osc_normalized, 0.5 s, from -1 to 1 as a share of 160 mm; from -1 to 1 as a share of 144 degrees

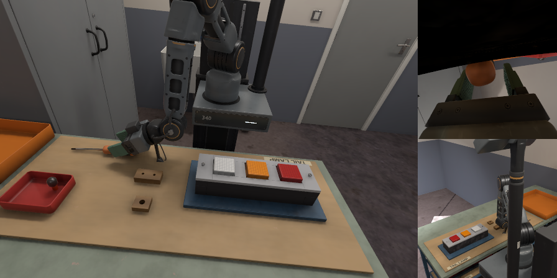R 381 -305 49, 6 -90 -43, 100 7 -1, 60. Base. Camera 880 -28 461, -81 0 -58, -7 99 8

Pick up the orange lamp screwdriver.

[-0.002, -0.003, -0.088, 0.000, 0.000, 0.000, -0.27, 0.000, 0.000, 0.000]
